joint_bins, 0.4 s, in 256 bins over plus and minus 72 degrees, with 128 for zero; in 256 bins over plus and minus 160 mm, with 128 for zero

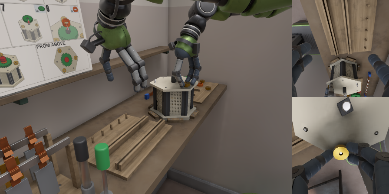R joints -45 10 77 22 -55 143, 415 152 140, -1 -4 -100, -27 -96 4, 22, tips 0 -20 145, 12 18 146, -12 20 146. L joints 36 4 94 35 -76 138, 475 402 202, -3 -21 -98, 99 -14 0, 99, tips 0 59 146, 12 -58 147, -12 -57 147. Torso joints 842. Base. Camera 134 777 351, 55 -75 -36, -81 -58 -3

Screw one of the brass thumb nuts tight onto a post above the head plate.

132 142 108 147 81 46 49 128 127 128 128 128 128 128 128 128 128 128 128 128 128 128 202 128 128 128 128 128 128 128 128 128 128 128 128 128
